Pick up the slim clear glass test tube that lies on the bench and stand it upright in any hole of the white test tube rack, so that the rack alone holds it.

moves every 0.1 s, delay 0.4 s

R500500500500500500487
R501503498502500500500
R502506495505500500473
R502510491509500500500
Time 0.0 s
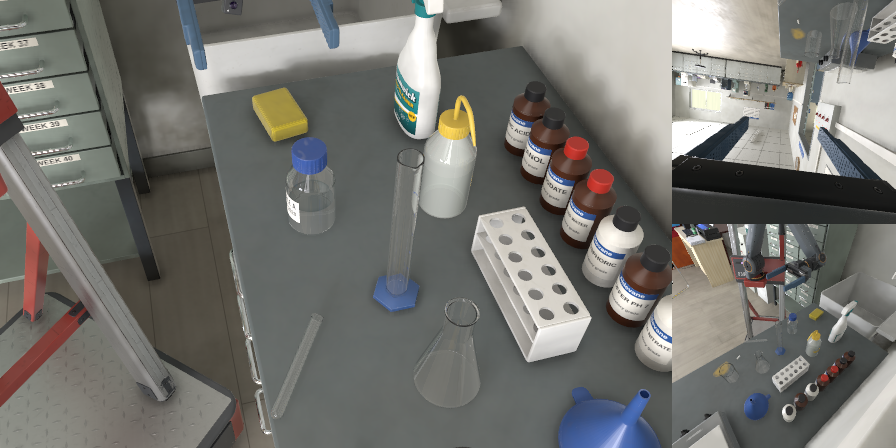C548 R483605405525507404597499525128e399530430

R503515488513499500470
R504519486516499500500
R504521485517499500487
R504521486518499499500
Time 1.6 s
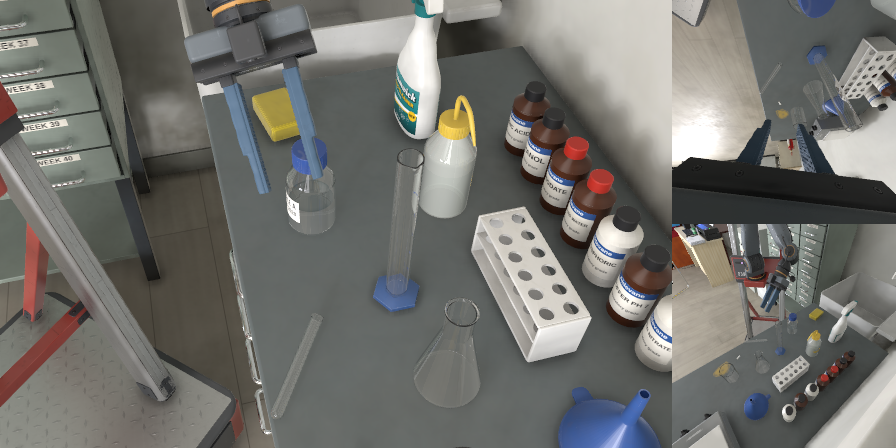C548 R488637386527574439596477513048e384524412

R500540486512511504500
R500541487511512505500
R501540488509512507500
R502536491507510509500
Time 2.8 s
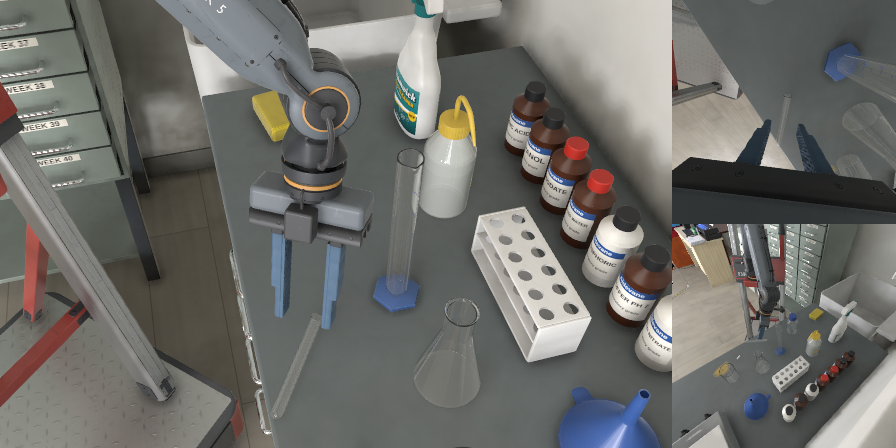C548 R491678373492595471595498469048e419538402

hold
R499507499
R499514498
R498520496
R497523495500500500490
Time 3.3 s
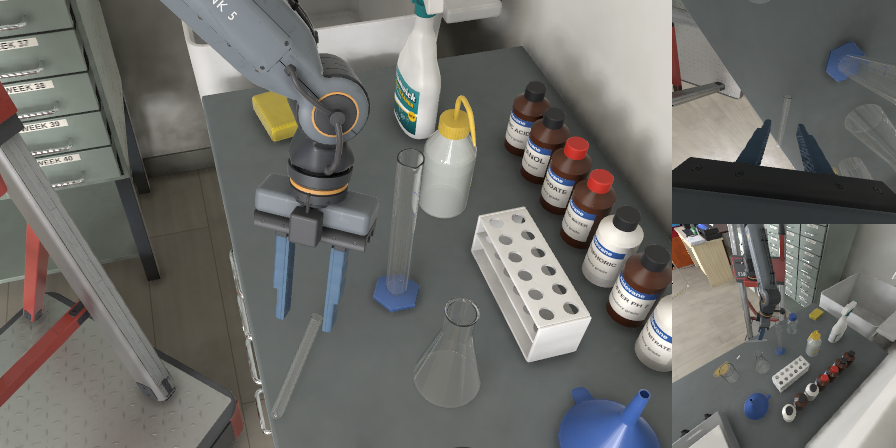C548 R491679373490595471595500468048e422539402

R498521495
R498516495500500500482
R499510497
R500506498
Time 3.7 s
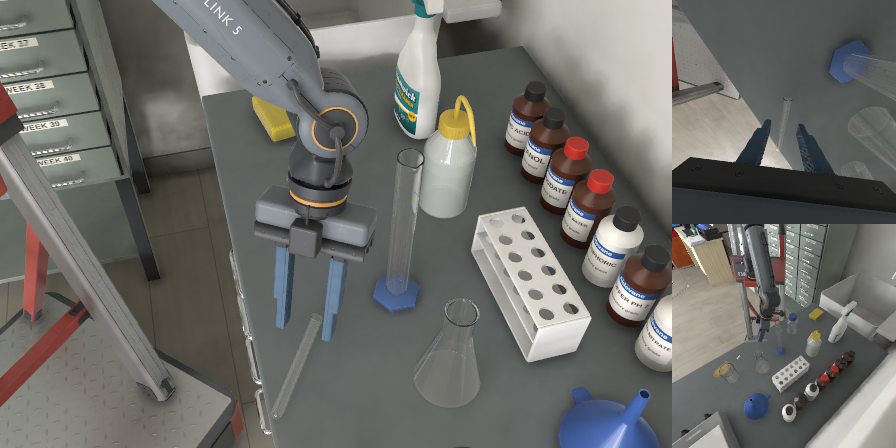C548 R491684372490595471595500468048e425541401

R500503499
hold
hold
R500500500500500500470
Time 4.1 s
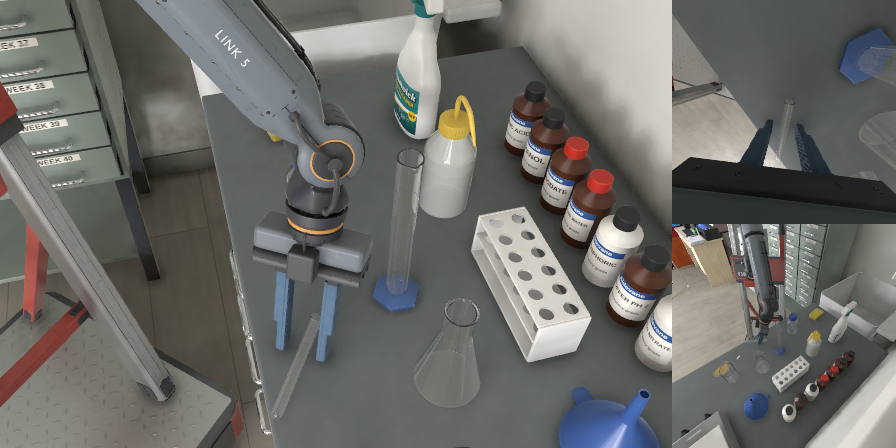C548 R490692370490595471595500468031e429544399

hold
hold
hold
R500499500
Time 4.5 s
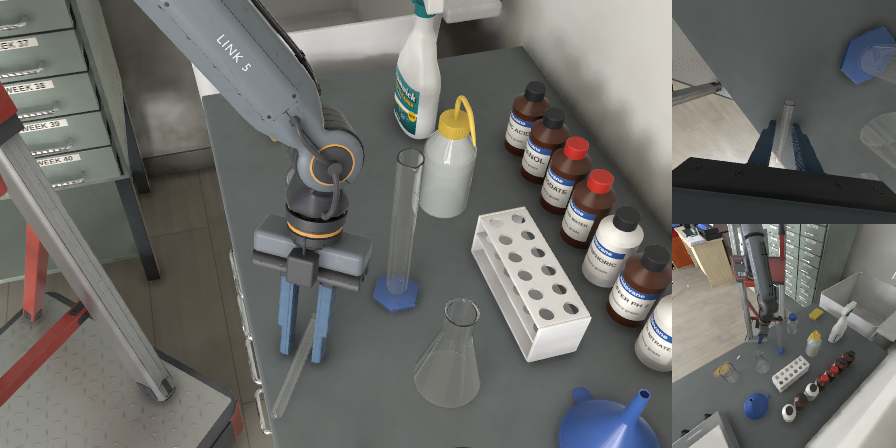C548 R490692370490595471595500468030e429544399

R501496500500501499500
R501491499501503499500
R502485498503505500500
R504479498504506500500
R506475498505507499500
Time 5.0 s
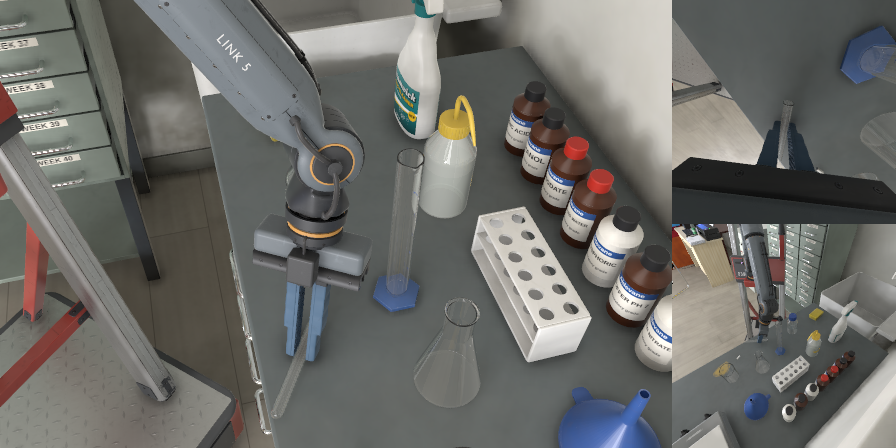C548 R490692370490595471595500468014e429544399

R509474498506508499500
R511478499506507499500
R510484500504505499500
R506491500502503499500
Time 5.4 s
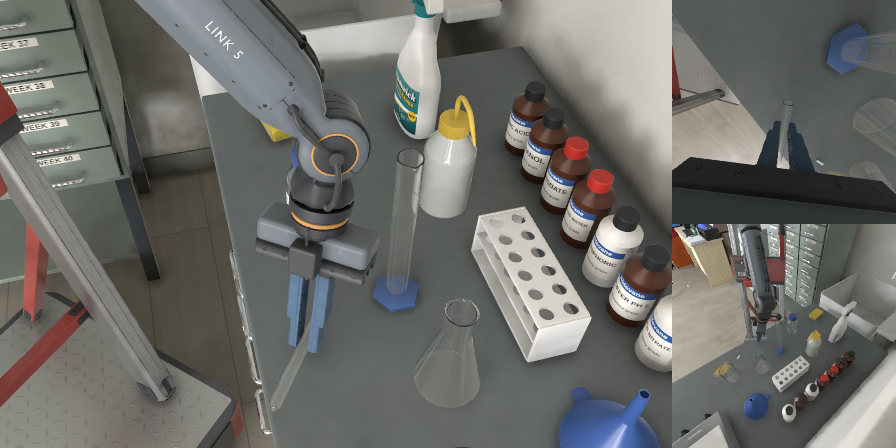C548 R491685369489596476592501461014e426542398

R502497500501501500500
hold
hold
R508496498503502500500
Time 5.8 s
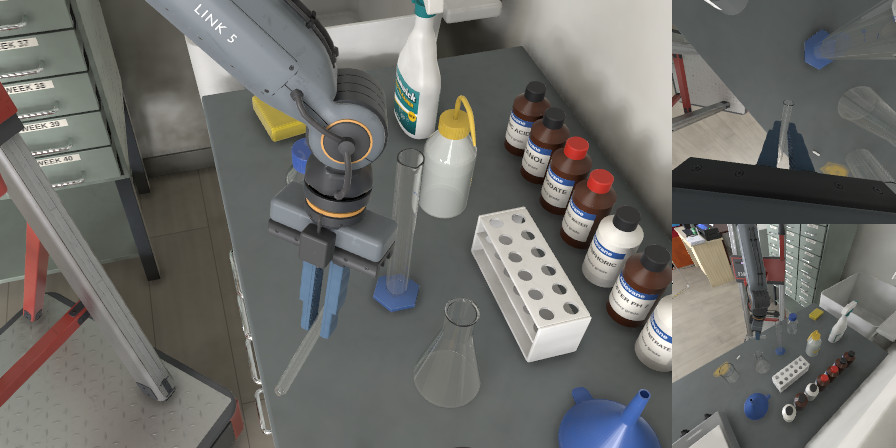C548 R495676369489598484588502453014e423540396

R518492498506505499500
R525487498510507499500
R529483500513507499500
R533480504516506498500
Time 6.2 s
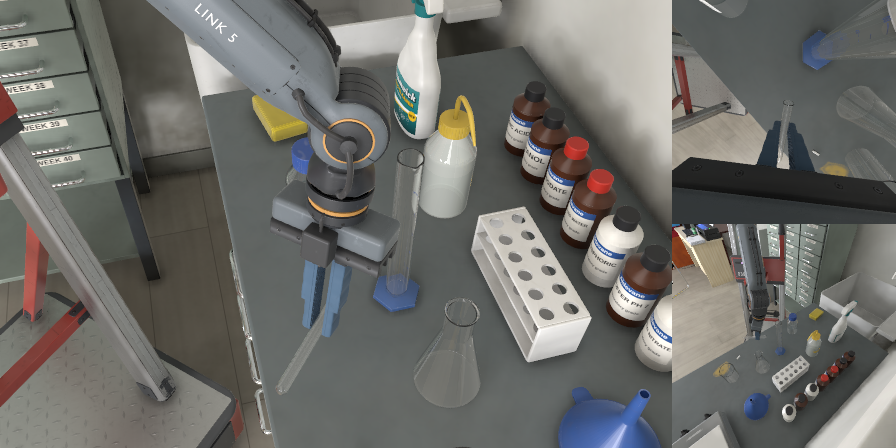C548 R496676369489598485588503452014e423540396

R535478509517505496500
R537476514517503495500
R540475520517501494500
R540477525517499494500
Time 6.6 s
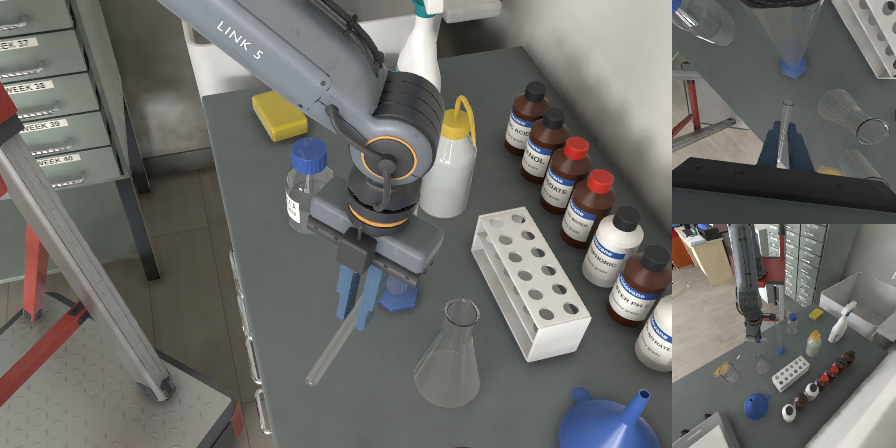C548 R508669369489599502583510445014e427544391

R538480528517497493500
R535487530517495494500
R531493531517495495500
R528500530518495495500
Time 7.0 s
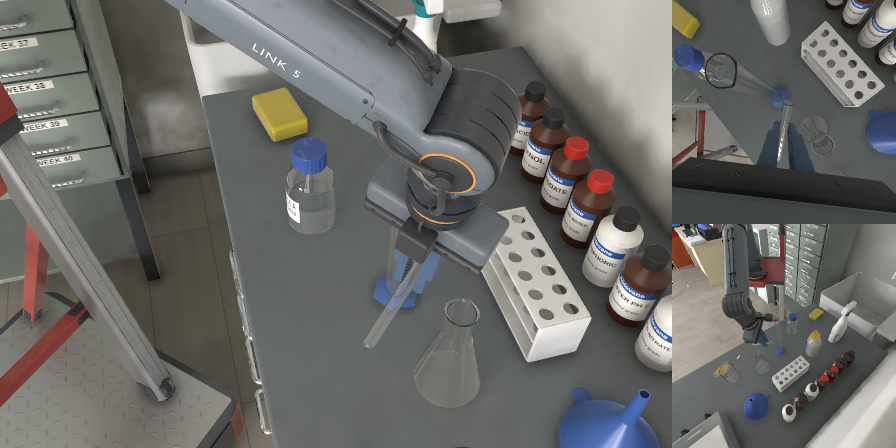C548 R525659376496596527582519446014e433550386

R524502525518495495500
R522500518518495495500
R520494512518495494500
R516486506518495492500
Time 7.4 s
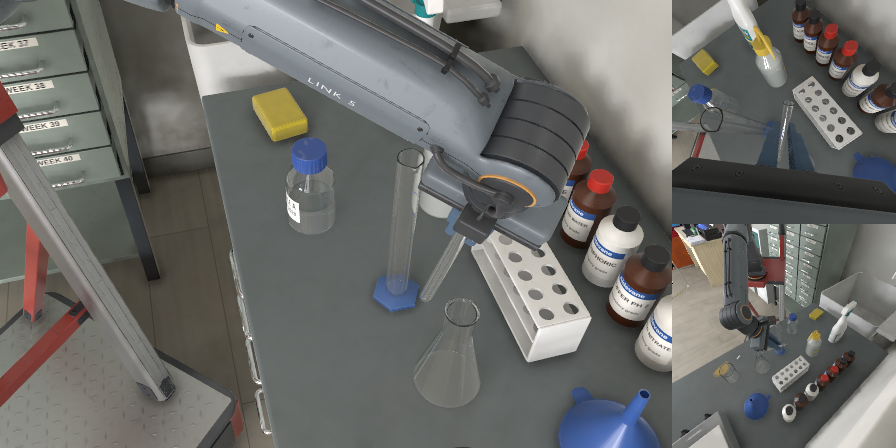C548 R539653389500587550587524457014e441559383

R512479502517495491500
R510476501516495491500
R510478502516494491500
R513486505515495489500
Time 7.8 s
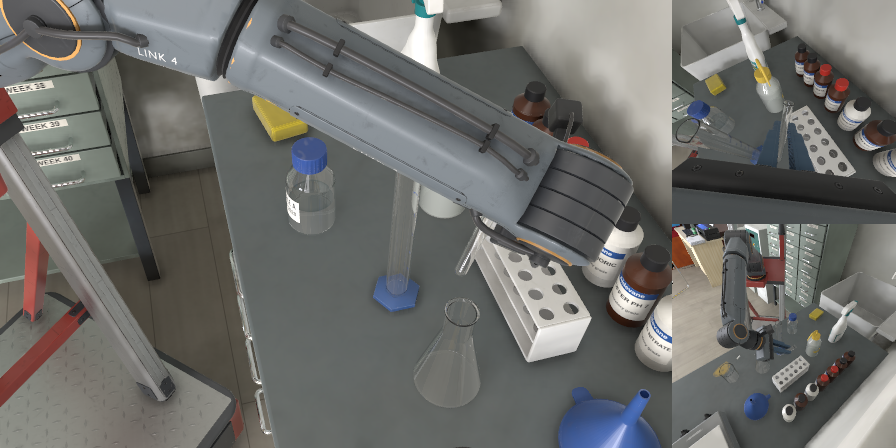C548 R549652396502571571592526471014e450572379

R516495509514496488500
R518504514513497489500
R519510515511498490500
R516510513508499492500
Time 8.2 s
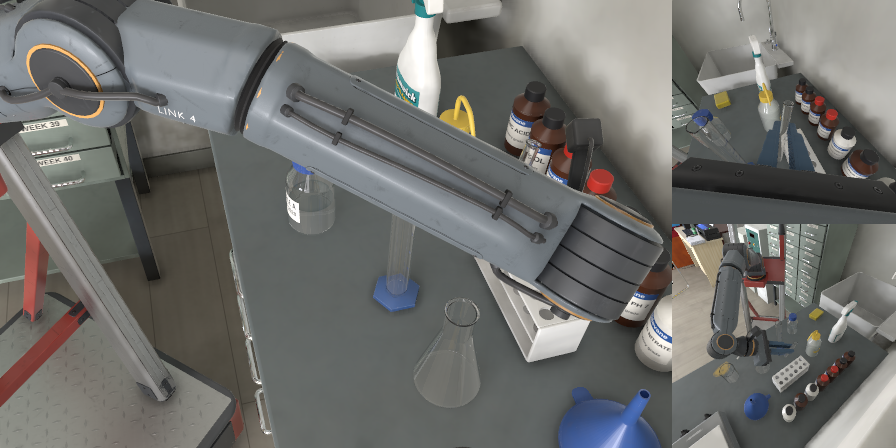C548 R553642396504552586597518485014e454582373

R511508509506499495500
R506505505503500497500
R503503503
hold
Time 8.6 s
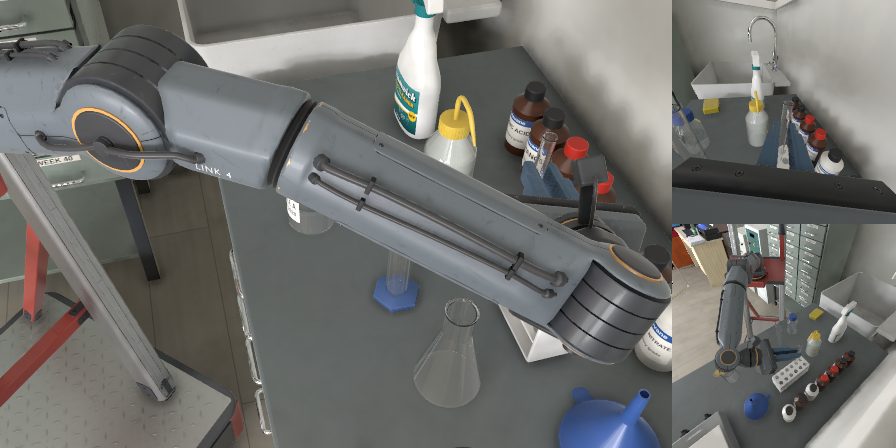C548 R561644402507535593600504491014e459595372

R500501500500500500500
hold
hold
R500503500
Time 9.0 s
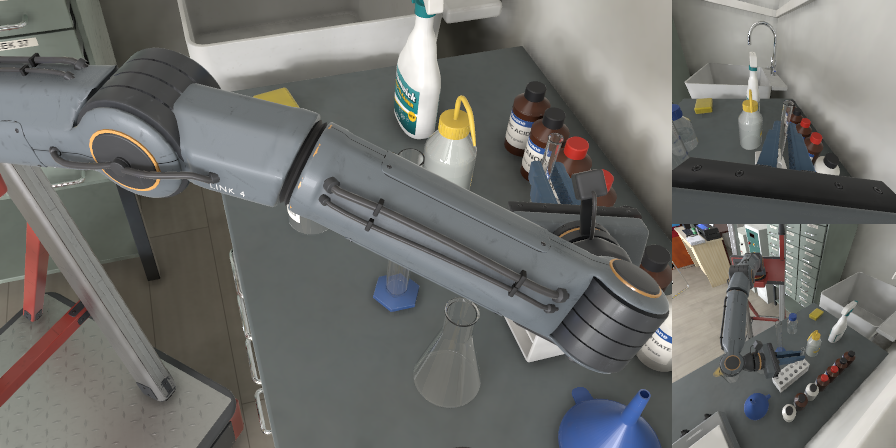C548 R563646404508531595600500491014e461601372

R501505501
R502507502
R502508501
R501510500
R500511500
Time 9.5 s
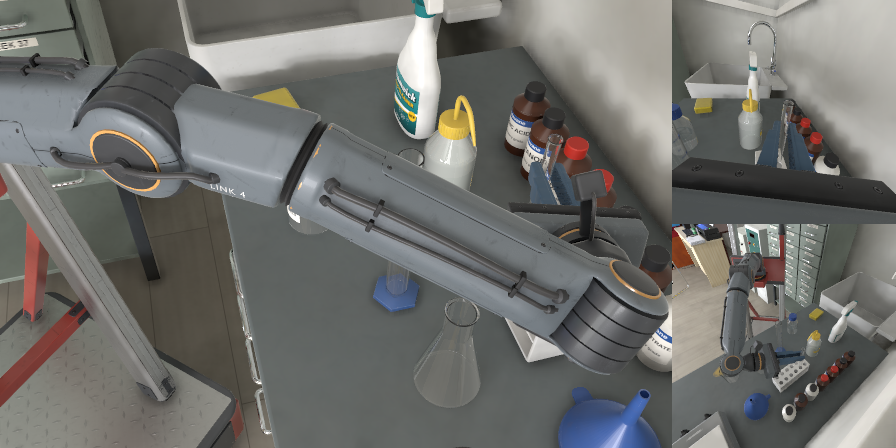C548 R563646404508531595600500492014e461601372

R500513500
R500516500
R500519500
R500522500
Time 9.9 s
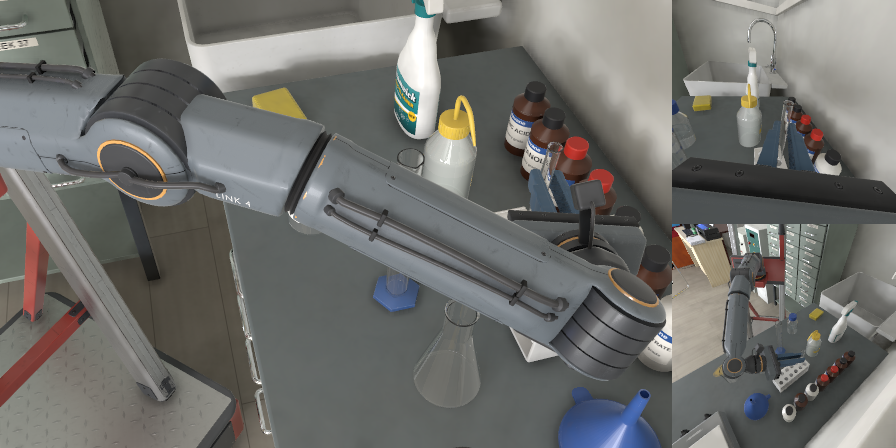C548 R564650405508531595600500492014e462604372

R500522500
R500521500
R500517500
R500512500
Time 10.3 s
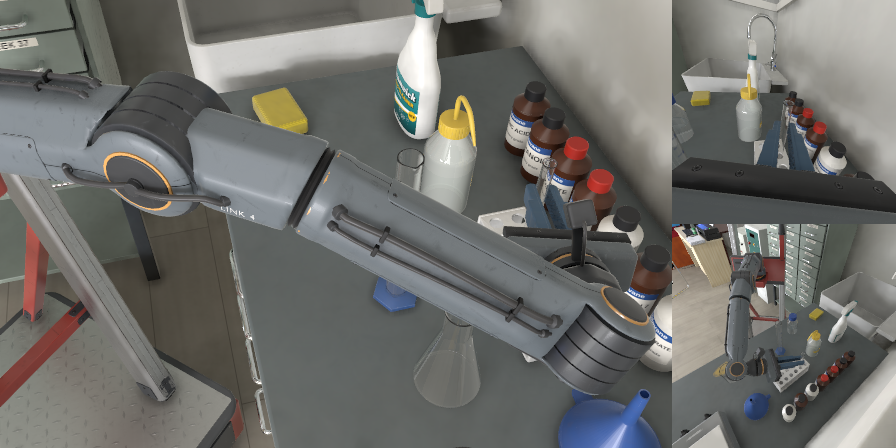C548 R564657405508531595600500492014e462608372

R500508500
R500506500
hold
hold
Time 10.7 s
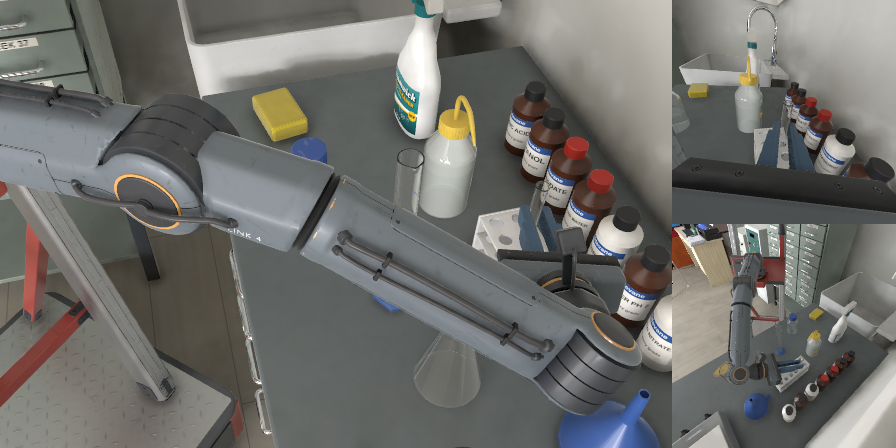C548 R564666405508531595600500492014e463614371

R500500500500500500534
hold
hold
hold
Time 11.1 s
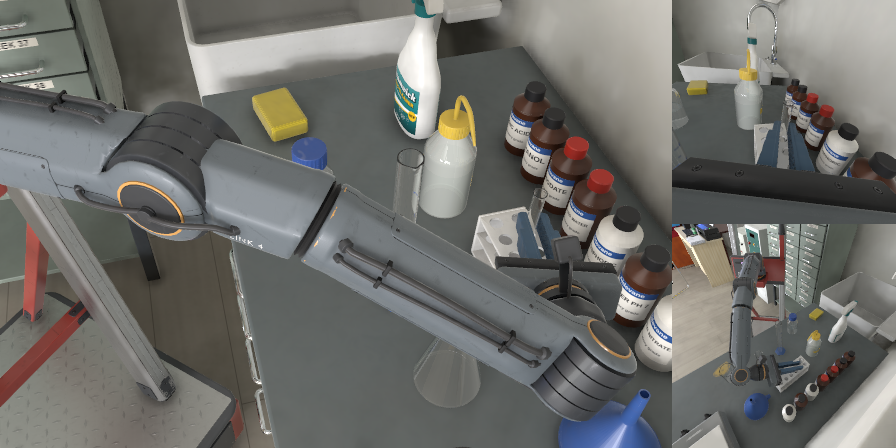C548 R564668405508531595600500492014e464615371

hold
hold
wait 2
R500499500
R500494498
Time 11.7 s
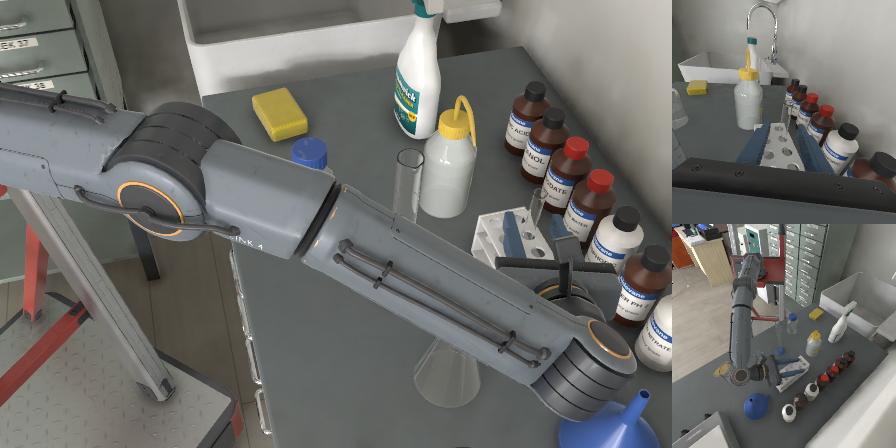C548 R564668405508531595600500492048e464615371

R500488496
R499480493
R499473491
R499467489
R499465488
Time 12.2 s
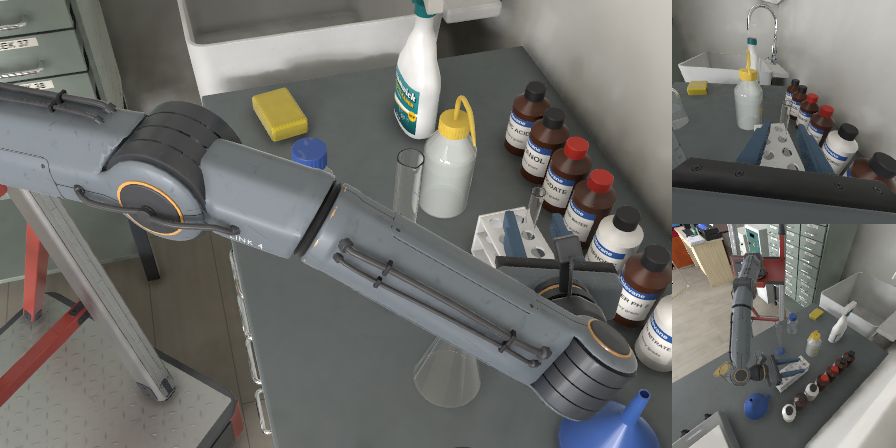C548 R564667404508531595600500492048e463615371

R498466489
R499470490
R499476492
R499484494
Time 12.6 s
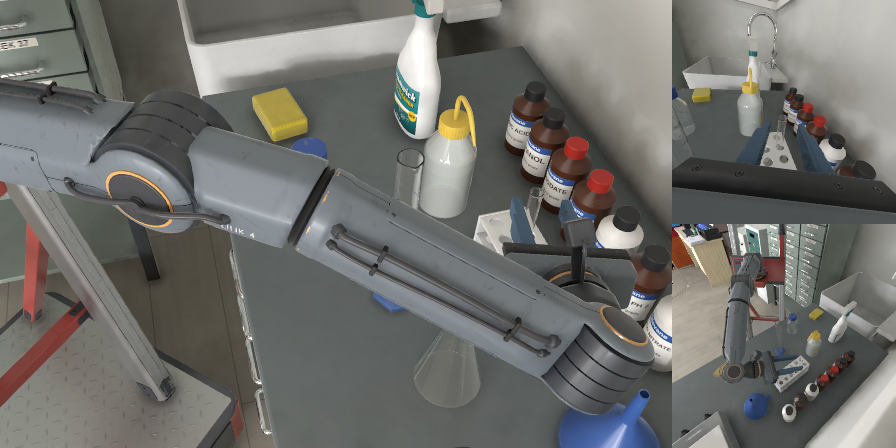C548 R564658401508531595600500491048e462610370

R500491498
R500497499
hold
hold
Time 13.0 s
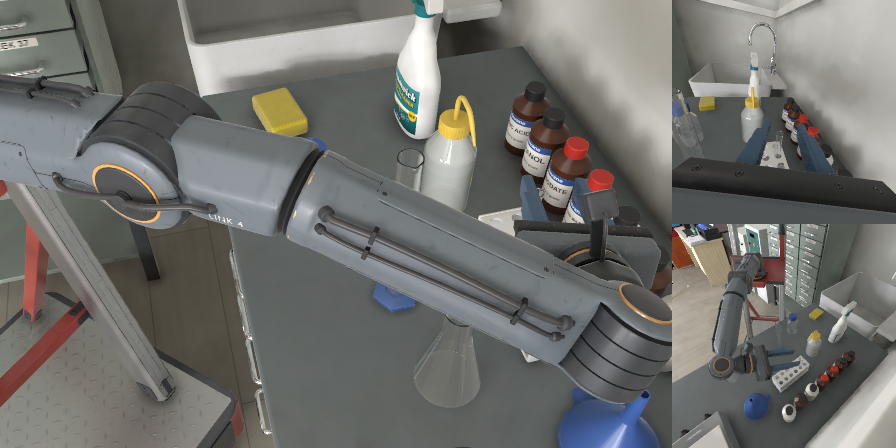C548 R563643396508531595600500492048e461607368

hold
hold
hold
hold
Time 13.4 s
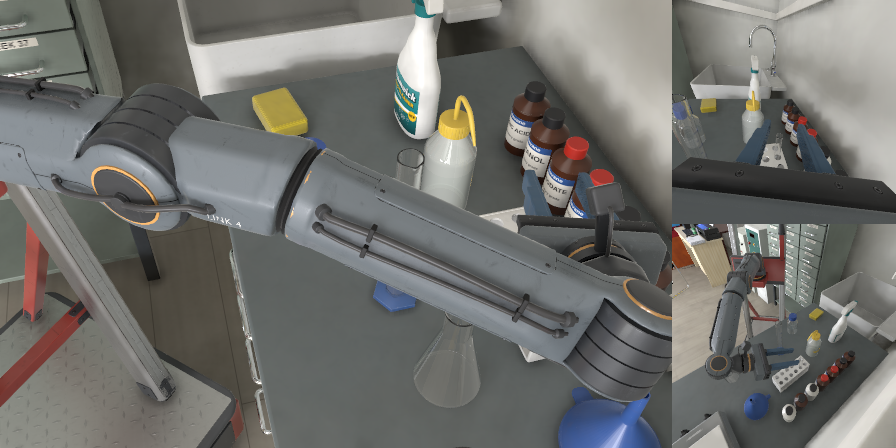C548 R563641395508531595600500492048e461607368

hold
hold
hold
hold
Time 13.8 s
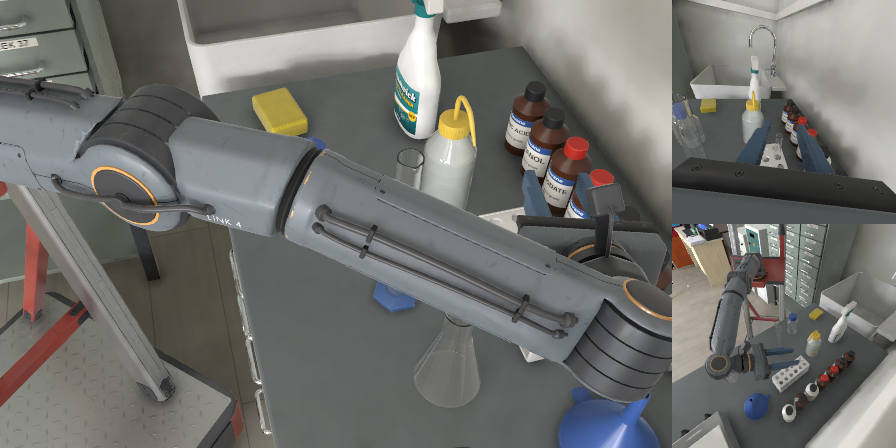C548 R563641395508531595600500492048e461608368

hold
hold
hold
hold
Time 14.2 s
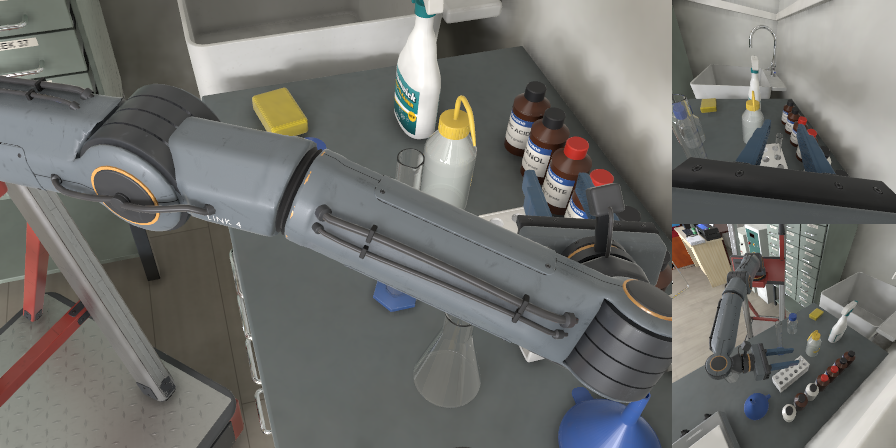C548 R563641395508531595600500492048e461608368

done
